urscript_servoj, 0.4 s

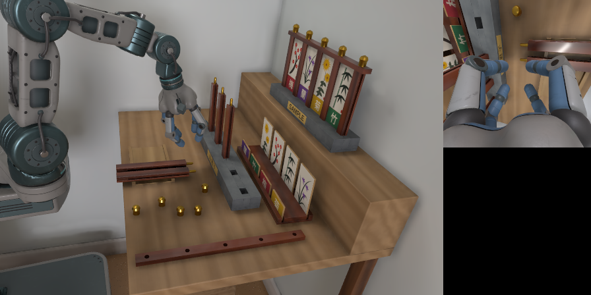R joints 64 -87 3 113 11 49 -116, 509 -44 121, 28 -1 -96, -61 77 -19, 50, tips 0 -35 157, 35 0 157, 0 34 157, -35 0 157. Torso joints 492. Base. Camera 250 -878 595, 35 79 -50, 93 -36 9
servoj([1.1221, -1.5099, 0.0524, 1.9696, 0.1837, 0.8510, -2.0241])
rq_move(175)
set_thumb([0.000, -0.035, 0.157])
set_index([0.035, 0.000, 0.157])
set_middle([0.000, 0.034, 0.157])
set_ring([-0.035, 0.000, 0.157])
set_torso([0.492])
set_base([0.000, 0.000, 0.0000])

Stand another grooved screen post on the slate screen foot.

servoj([1.0426, -1.3253, 0.2155, 1.8114, -0.0206, 1.1391, -1.9626])
set_index([0.034, 0.000, 0.157])
set_base([0.000, 0.000, -0.0004])
